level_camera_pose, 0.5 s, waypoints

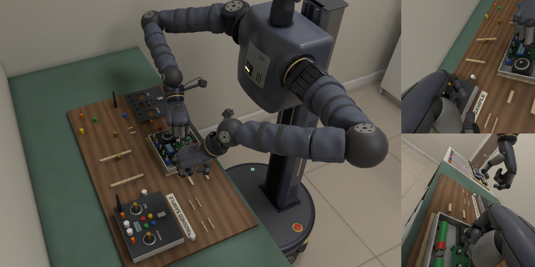R -45 952 949, 6 95 -31, 18 -31 -93, 0, tips 21 44 80, 17 49 125, 6 44 74, -10 40 66, -23 38 59. L -19 879 747, 0 100 0, 98 0 -17, 15, tips 17 -25 106, 17 -68 108, 6 -44 74, -10 -40 66, -21 -39 60. Base. Camera 1018, 1 69 72, 100 -1 0
R489738487506595469518469407000t500500500i500500500m500500500r500500500l500500500 L495720437500600500598500483015t500500500i500500500m500500500r500500500l500500500 B500500500

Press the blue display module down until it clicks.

R474742487506595469518469407000i500499500 Li500501500
